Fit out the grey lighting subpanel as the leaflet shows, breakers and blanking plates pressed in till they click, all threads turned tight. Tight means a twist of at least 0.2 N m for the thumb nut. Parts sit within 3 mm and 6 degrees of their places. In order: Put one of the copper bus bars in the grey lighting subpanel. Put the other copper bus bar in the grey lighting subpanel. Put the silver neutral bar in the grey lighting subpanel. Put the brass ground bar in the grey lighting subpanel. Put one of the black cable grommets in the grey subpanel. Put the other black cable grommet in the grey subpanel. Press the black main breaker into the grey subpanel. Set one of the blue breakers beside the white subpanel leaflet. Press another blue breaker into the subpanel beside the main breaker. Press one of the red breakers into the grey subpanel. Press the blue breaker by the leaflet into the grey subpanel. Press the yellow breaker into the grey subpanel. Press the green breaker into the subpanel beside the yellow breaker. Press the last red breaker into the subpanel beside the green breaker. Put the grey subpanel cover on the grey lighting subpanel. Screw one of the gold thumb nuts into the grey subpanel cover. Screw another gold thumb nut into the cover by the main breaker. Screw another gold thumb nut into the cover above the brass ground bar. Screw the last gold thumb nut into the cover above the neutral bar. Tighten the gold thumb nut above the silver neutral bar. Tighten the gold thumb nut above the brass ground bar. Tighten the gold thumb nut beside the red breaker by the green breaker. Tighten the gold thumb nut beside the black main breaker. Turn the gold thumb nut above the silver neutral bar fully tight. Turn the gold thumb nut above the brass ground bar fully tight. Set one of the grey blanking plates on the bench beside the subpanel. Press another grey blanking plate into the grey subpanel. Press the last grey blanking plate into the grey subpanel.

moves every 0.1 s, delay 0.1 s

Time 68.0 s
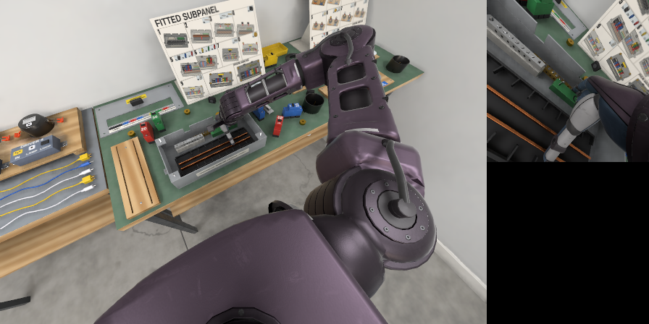C562 R479625348507599487451515586076t511474596i512590604m505536562r492534555l482533550e548546332

R500483500t501524507
R500480500t500513502
R498480500501500501500t500507501e505488498
R496483499503500502500t500516501e501489499
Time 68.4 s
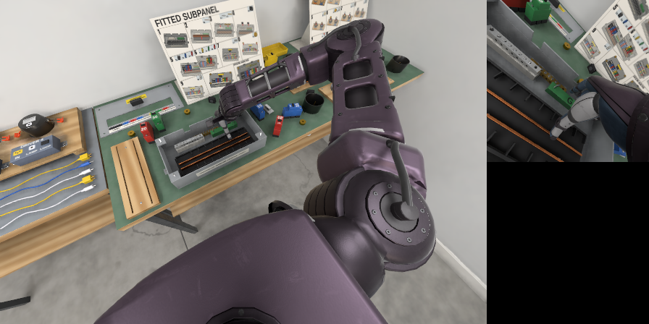C562 R479618349507599487451515586049t512501604i513589604m505536562r492534555l482533550e550542332

R493487499505500503500t500524499e501495499
R491490499507500503500t501531494i500488503m500500499r500500499e500500500
R491496498508500504500t500496499i500496501m500501500r499500500e498503501
R490496498508500504500t500493500i500489501e497503502
